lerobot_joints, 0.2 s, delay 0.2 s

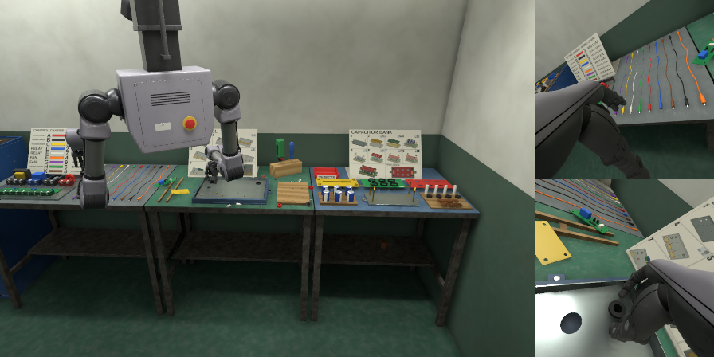R joints 6 6 87 18 -56 -19, 517 -282 820, 3 1 -100, 96 26 3, 26, tips 15 16 125, 23 72 125, 5 43 74, -11 40 66, -27 38 59. L joints 2 12 125 9 -90 7, 460 309 1008, 0 0 -100, -100 0 0, 96, tips 15 12 123, 26 -105 124, 5 -106 125, -16 -106 122, -40 -102 103. Torso joints 553. Base. Camera -1214 204 1599, 82 -40 -40, -44 -90 -1
{"right_j1.pos": 5.7, "right_j2.pos": 6.3, "right_j3.pos": 87.3, "right_j4.pos": 18.2, "right_j5.pos": -56.1, "right_j6.pos": -18.7, "right_grip.pos": 27, "right_thumb_x.pos": 15.3, "right_thumb_y.pos": 16.3, "right_thumb_z.pos": 124.5, "right_index_x.pos": 22.7, "right_index_y.pos": 72.2, "right_index_z.pos": 125.5, "right_middle_x.pos": 5.0, "right_middle_y.pos": 43.1, "right_middle_z.pos": 73.6, "right_ring_x.pos": -11.3, "right_ring_y.pos": 40.2, "right_ring_z.pos": 65.8, "right_little_x.pos": -27.0, "right_little_y.pos": 37.5, "right_little_z.pos": 59.1, "left_j1.pos": 2.5, "left_j2.pos": 11.6, "left_j3.pos": 124.6, "left_j4.pos": 9.4, "left_j5.pos": -89.5, "left_j6.pos": 6.6, "left_grip.pos": 100, "left_thumb_x.pos": 15.0, "left_thumb_y.pos": 12.0, "left_thumb_z.pos": 123.1, "left_index_x.pos": 25.9, "left_index_y.pos": -105.4, "left_index_z.pos": 124.4, "left_middle_x.pos": 5.0, "left_middle_y.pos": -106.2, "left_middle_z.pos": 125.3, "left_ring_x.pos": -16.1, "left_ring_y.pos": -106.3, "left_ring_z.pos": 121.7, "left_little_x.pos": -39.7, "left_little_y.pos": -102.0, "left_little_z.pos": 103.2, "t1.pos": 552.5, "forward.pos": 0.0, "left.pos": 0.0, "turn_left.pos": 0.0}

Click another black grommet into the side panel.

{"right_j1.pos": 5.0, "right_j2.pos": 5.6, "right_j3.pos": 89.9, "right_j4.pos": 15.4, "right_j5.pos": -57.1, "right_j6.pos": -15.3, "right_grip.pos": 10, "right_thumb_x.pos": 15.2, "right_thumb_y.pos": 28.7, "right_thumb_z.pos": 124.4, "right_index_x.pos": 21.6, "right_index_y.pos": 60.7, "right_index_z.pos": 125.5, "right_middle_x.pos": 5.0, "right_middle_y.pos": 43.1, "right_middle_z.pos": 73.7, "right_ring_x.pos": -11.6, "right_ring_y.pos": 40.6, "right_ring_z.pos": 65.2, "right_little_x.pos": -27.2, "right_little_y.pos": 37.7, "right_little_z.pos": 58.9, "left_j1.pos": 2.5, "left_j2.pos": 11.6, "left_j3.pos": 124.6, "left_j4.pos": 9.5, "left_j5.pos": -89.5, "left_j6.pos": 6.6, "left_grip.pos": 100, "left_thumb_x.pos": 15.0, "left_thumb_y.pos": 12.0, "left_thumb_z.pos": 123.1, "left_index_x.pos": 25.9, "left_index_y.pos": -105.4, "left_index_z.pos": 124.4, "left_middle_x.pos": 5.0, "left_middle_y.pos": -106.2, "left_middle_z.pos": 125.3, "left_ring_x.pos": -16.1, "left_ring_y.pos": -106.3, "left_ring_z.pos": 121.7, "left_little_x.pos": -39.7, "left_little_y.pos": -102.0, "left_little_z.pos": 103.2, "t1.pos": 552.4, "forward.pos": 0.0, "left.pos": 0.0, "turn_left.pos": 0.0}
